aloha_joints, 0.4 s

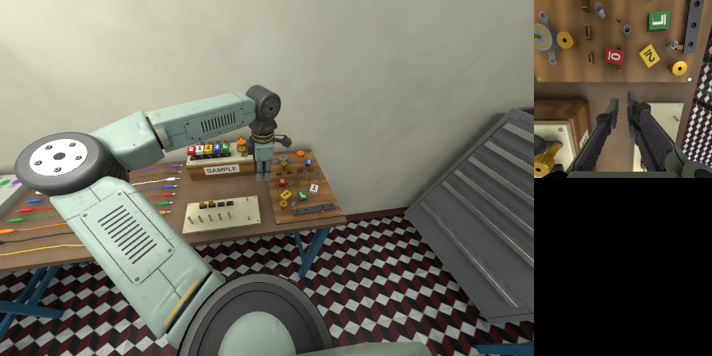R joints -53 108 84 113 71 89 27, 663 -47 78, -1 1 -100, -100 -2 0, 14. Torso joints 595. Base. Head -7 47. Camera 235 -9 517, 68 -8 -73, -12 -99 0
[-0.919, 1.889, 1.462, 1.972, 1.236, 1.554, 0.480, 0.12, 0.595, 0.000, 0.000, 0.000, -0.119, 0.819]

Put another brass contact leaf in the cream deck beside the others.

[-0.571, 1.898, 1.541, 1.745, 1.245, 1.547, 0.373, 0.12, 0.595, 0.000, 0.000, 0.000, -0.119, 0.817]
